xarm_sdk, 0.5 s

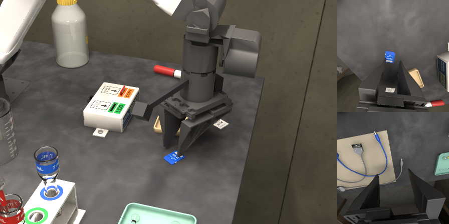R 399 -297 127, -1 5 -100, -4 100 5, 75. L 444 256 20, -2 -3 -100, -82 57 0, 34. Camera 604 -421 579, -20 79 -57, 97 26 2
right.set_servo_cartesian([398.9, -297.0, 127.1, 177.1, -0.7, -177.7])
right.set_gripper_position(850)
left.set_servo_cartesian([443.6, 255.8, 19.8, -179.9, -2.1, -125.1])
left.set_gripper_position(390)

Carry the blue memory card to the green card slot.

left.set_servo_cartesian([457.7, 255.0, 19.7, -179.0, -0.4, -122.1])
